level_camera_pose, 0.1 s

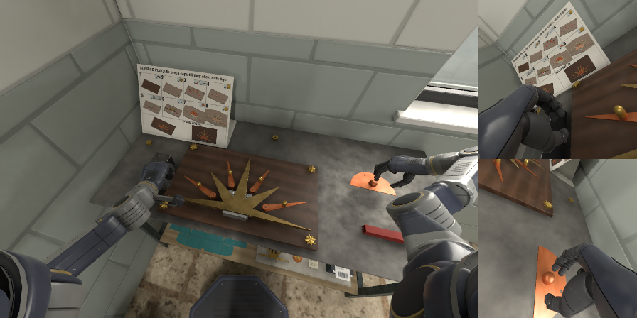R 542 626 368, 0 100 -1, -76 0 65, 39, tips 15 20 124, 24 74 126, 6 74 125, -10 40 66, -21 40 59. L -245 593 364, -2 92 39, 0 39 -92, 19, tips 15 -30 125, 24 -64 125, 6 -64 125, -10 -40 66, -22 -39 60. Base. Head 0 53. Camera 683, 0 80 60, 100 0 0
R635656342500600499424500565039t500500500i500500500m500500500r500500500l500500500 L439648341498592539500539408019t500500500i500500500m500500500r500500500l500500500 B500500500 E500500

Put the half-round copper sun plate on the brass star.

R636656341500600500424500565039l500500499 L439648340498592540500540408019m500499499 B511501513
